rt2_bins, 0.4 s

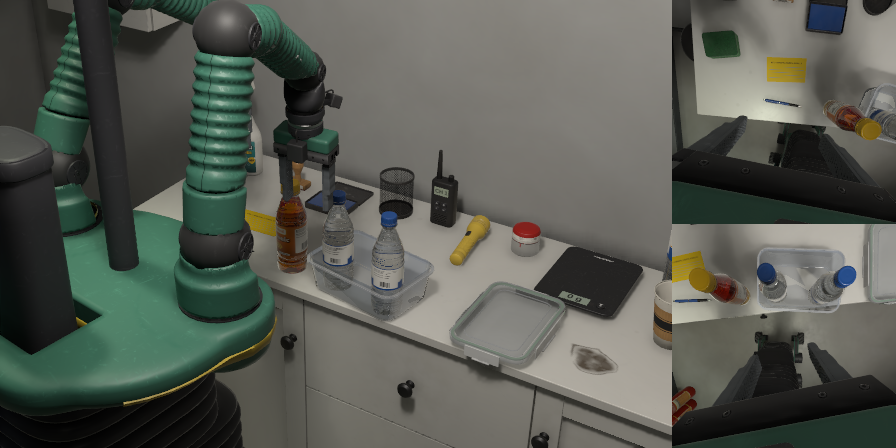R 403 -79 276, 6 4 -100, 24 -97 -2, 72. L 504 245 269, 0 0 -100, 0 -100 0, 110. Camera -801 -1163 1161, 66 56 -50, 64 -77 0

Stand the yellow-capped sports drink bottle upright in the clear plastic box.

0 172 186 123 133 111 181 88 128 147 128 128 128 128 0
